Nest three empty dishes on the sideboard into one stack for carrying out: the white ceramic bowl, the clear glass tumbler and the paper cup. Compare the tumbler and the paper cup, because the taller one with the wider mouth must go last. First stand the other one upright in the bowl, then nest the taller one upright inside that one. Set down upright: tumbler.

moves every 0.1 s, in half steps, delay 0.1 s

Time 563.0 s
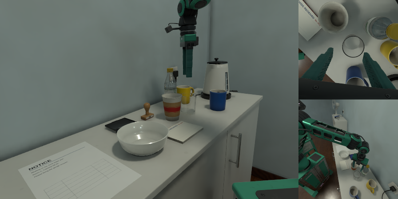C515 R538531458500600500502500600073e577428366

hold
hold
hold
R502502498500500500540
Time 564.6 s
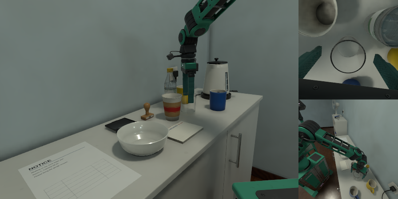C515 R541562463501600500502500600127e575438378

R500516498
hold
hold
R500496496500500500460
R500498496500500500460
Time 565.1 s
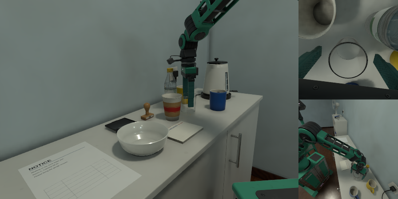C515 R541567463500600500502500600127e575440379

R500498498500500500460
R500498498500500500463
hold
hold
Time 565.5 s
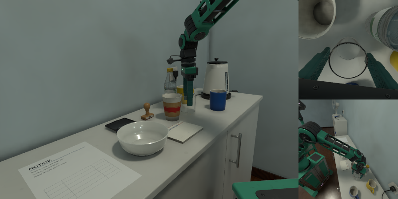C515 R541567463501600500502500600087e574440379

hold
hold
R500498498500500500492
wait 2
R500482498
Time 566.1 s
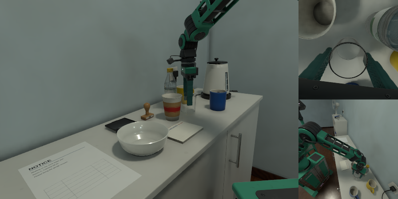C515 R541567463501600500502500600079e574440380

R502464496
R500436498
R500412498
R498392498
